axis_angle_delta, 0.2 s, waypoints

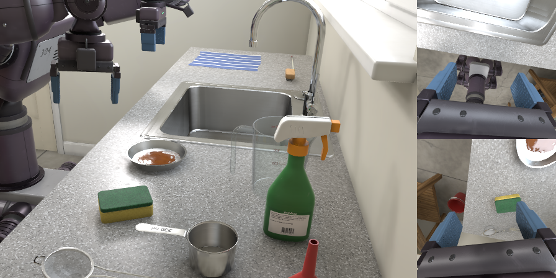R 551 -464 1106, -4 -9 -100, 90 43 -7, 94. L 552 0 1116, 0 0 -100, 0 -100 0, 94. Camera 888 -1165 1362, -13 90 -41, 99 16 4

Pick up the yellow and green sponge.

right position: 2.1 -1.2 -1.1; rotation: -0.11 -0.04 -0.99 15.6
left position: 0.0 0.0 0.0
